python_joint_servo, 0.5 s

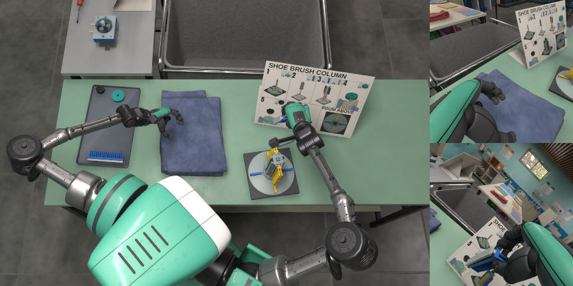R joints 140 35 -144 103 96 -11 29, 575 -81 343, 28 16 -95, 74 59 32, 10, tips 15 34 124, 23 59 125, 5 59 125, -10 43 56, -22 42 51. L joints 54 100 -70 128 93 -29 39, 386 271 200, -6 -55 -83, -99 -5 11, 59, tips 15 -10 124, 24 -83 126, 6 -83 125, -10 -40 66, -21 -39 59. Torso joints 329. Base. Camera -36 -137 1531, 32 17 -93, 50 -86 1
right.servo_j([2.447, 0.605, -2.507, 1.803, 1.681, -0.184, 0.505])
right.gripper.move(0.010)
right.move_thumb(0.015, 0.034, 0.124)
right.move_index(0.023, 0.059, 0.125)
right.move_middle(0.005, 0.059, 0.125)
right.move_ring(-0.010, 0.043, 0.056)
right.move_little(-0.022, 0.042, 0.051)
left.servo_j([0.935, 1.753, -1.225, 2.237, 1.623, -0.500, 0.678])
left.gripper.move(0.059)
left.move_thumb(0.015, -0.010, 0.124)
left.move_index(0.024, -0.083, 0.126)
left.move_middle(0.006, -0.083, 0.125)
left.move_ring(-0.010, -0.040, 0.066)
left.move_little(-0.021, -0.039, 0.059)
torso.move(0.329)
base.move(0.000, 0.000, 0.000)

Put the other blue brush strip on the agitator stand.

right.servo_j([2.360, 0.887, -2.240, 1.846, 1.861, -0.721, 0.185])
right.gripper.move(0.000)
right.move_thumb(0.017, 0.055, 0.116)
right.move_index(0.022, 0.048, 0.121)
right.move_middle(0.005, 0.049, 0.120)
right.move_little(-0.021, 0.042, 0.051)
left.servo_j([0.860, 2.011, -1.388, 2.331, 1.290, -0.376, 0.838])
left.move_middle(0.006, -0.084, 0.125)
